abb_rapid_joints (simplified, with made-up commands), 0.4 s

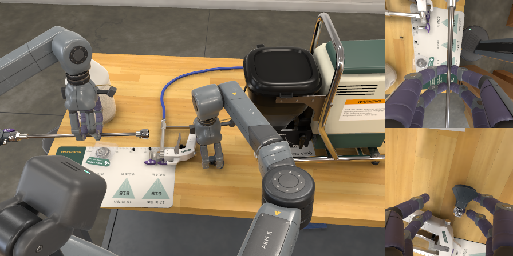R joints 84 9 -98 50 -93 75 9, 735 43 32, 10 1 -100, -83 -55 -9, 91, tips 22 -51 176, 22 58 177, -22 51 177, -22 -50 177. L joints 86 73 -78 100 -82 105 -128, 517 325 229, -17 -7 -98, -90 -40 18, 3, tips 22 11 175, 22 -11 175, -22 -12 175, -22 11 175. Torso joints 763. Camera -63 -275 1090, 61 29 -74, 40 -91 -2
T_ROB_R: MoveAbsJ [83.8,9.3,-98.1,50.3,-92.6,74.6,8.7], v10, fine, tool0;
T_ROB_R: g_MoveTo 90.6;
T_ROB_R: Set_thumb [21.7,-51.4,176.2];
T_ROB_R: Set_index [22.1,58.4,176.8];
T_ROB_R: Set_middle [-22.1,50.5,176.6];
T_ROB_R: Set_ring [-22.1,-50.4,176.5];
T_ROB_L: MoveAbsJ [85.8,73.1,-77.8,99.9,-81.7,104.9,-127.9], v10, fine, tool0;
T_ROB_L: g_MoveTo 3.2;
T_ROB_L: Set_thumb [21.8,11.1,174.7];
T_ROB_L: Set_index [22.1,-11.2,175.1];
T_ROB_L: Set_middle [-22.1,-11.5,174.6];
T_ROB_L: Set_ring [-22.1,10.6,174.8];
Set_torso [762.9];

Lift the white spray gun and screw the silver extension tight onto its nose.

T_ROB_R: MoveAbsJ [86.5,8.9,-96.7,51.0,-91.7,77.3,15.4], v150, fine, tool0;
T_ROB_R: g_MoveTo 146.3;
T_ROB_R: Set_thumb [21.7,-81.4,176.4];
T_ROB_R: Set_index [22.1,82.7,175.7];
T_ROB_R: Set_middle [-22.1,81.5,175.9];
T_ROB_R: Set_ring [-22.1,-83.3,175.5];
T_ROB_L: MoveAbsJ [85.9,72.8,-77.8,99.8,-81.9,105.4,-127.7], v10, fine, tool0;
T_ROB_L: g_MoveTo 0.0;
T_ROB_L: Set_thumb [21.9,-17.9,158.6];
T_ROB_L: Set_index [23.1,29.8,150.0];
T_ROB_L: Set_middle [-21.1,32.3,142.8];
T_ROB_L: Set_ring [-21.1,-29.5,148.8];
